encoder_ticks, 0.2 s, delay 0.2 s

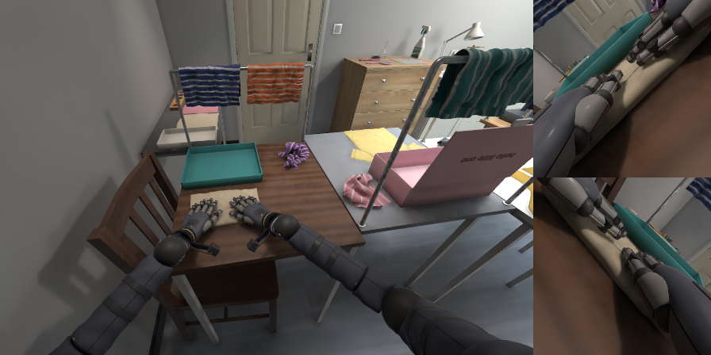R joints 30 20 -46 88 21 -38 16, 613 -21 744, 32 20 -93, 78 50 38, 29, tips 55 104 74, 27 144 96, 4 153 102, -18 145 98, -40 123 85. L joints 22 27 -39 97 6 -44 34, 609 120 748, 37 -10 -93, -89 25 -38, 29, tips 55 -104 74, 27 -143 96, 4 -153 102, -18 -145 97, -40 -123 85. Torso joints 637. Base. Head -9 40. Camera 134 -13 1359, 76 -12 -64, -16 -99 0
2387,2274,1524,3046,2289,1618,2224,29,55,104,74,27,144,96,4,153,102,-18,145,98,-40,123,85,2303,2353,1600,3149,2111,1548,2434,29,55,-104,74,27,-143,96,4,-153,102,-18,-145,97,-40,-123,85,637,0,0,2048,1945,2498

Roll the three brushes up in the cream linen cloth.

2385,2270,1523,3030,2287,1641,2221,29,55,104,74,27,144,97,4,153,102,-18,144,98,-40,123,85,2301,2348,1599,3135,2106,1559,2435,29,56,-104,74,27,-143,96,4,-153,102,-18,-145,98,-40,-123,85,637,0,0,2048,1945,2498
